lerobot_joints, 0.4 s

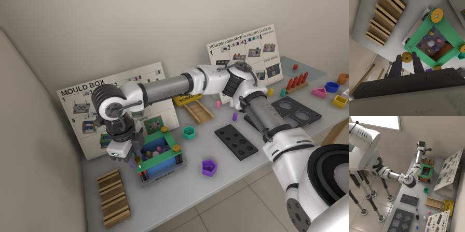R joints 18 99 -76 111 -76 100 -134, 588 277 149, 0 0 -100, 77 -64 0, 27. Torso joints 555. Base. Camera 237 259 597, 70 -25 -67, -43 -90 -11
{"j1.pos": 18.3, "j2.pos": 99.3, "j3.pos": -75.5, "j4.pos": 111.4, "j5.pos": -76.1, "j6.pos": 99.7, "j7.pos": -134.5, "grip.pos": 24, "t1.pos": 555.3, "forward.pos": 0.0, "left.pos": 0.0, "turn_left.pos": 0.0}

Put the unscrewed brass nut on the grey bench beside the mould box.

{"j1.pos": 17.3, "j2.pos": 106.1, "j3.pos": -78.8, "j4.pos": 117.1, "j5.pos": -70.5, "j6.pos": 92.3, "j7.pos": -78.1, "grip.pos": 0, "t1.pos": 554.2, "forward.pos": -0.1, "left.pos": 0.0, "turn_left.pos": 0.0}
